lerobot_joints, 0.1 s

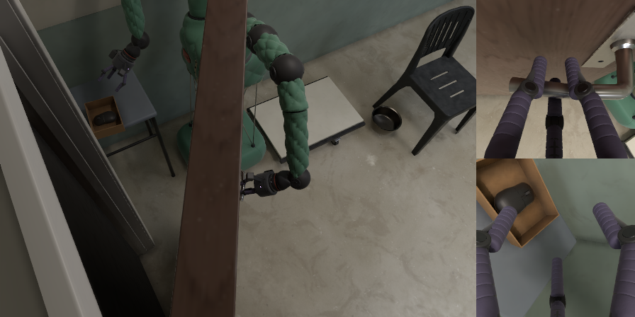R joints -6 24 56 96 20 -48 62, 544 -73 955, 76 5 -65, 64 5 76, 83. L joints 78 42 2 75 45 73 74, 312 664 1015, 64 -45 -62, -20 -88 44, 23. Torso joints 355. Camera 634 1074 2230, -28 -38 -88, -86 50 6
{"right_j1.pos": -6.3, "right_j2.pos": 24.2, "right_j3.pos": 55.6, "right_j4.pos": 96.3, "right_j5.pos": 20.2, "right_j6.pos": -47.8, "right_j7.pos": 62.3, "right_grip.pos": 82, "left_j1.pos": 78.1, "left_j2.pos": 42.2, "left_j3.pos": 1.9, "left_j4.pos": 75.3, "left_j5.pos": 44.9, "left_j6.pos": 72.9, "left_j7.pos": 73.9, "left_grip.pos": 23, "t1.pos": 355.4}

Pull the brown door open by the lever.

{"right_j1.pos": -6.3, "right_j2.pos": 24.2, "right_j3.pos": 55.5, "right_j4.pos": 96.2, "right_j5.pos": 20.3, "right_j6.pos": -47.7, "right_j7.pos": 62.2, "right_grip.pos": 82, "left_j1.pos": 80.7, "left_j2.pos": 45.1, "left_j3.pos": 0.5, "left_j4.pos": 70.3, "left_j5.pos": 43.3, "left_j6.pos": 77.2, "left_j7.pos": 70.9, "left_grip.pos": 0, "t1.pos": 355.4}
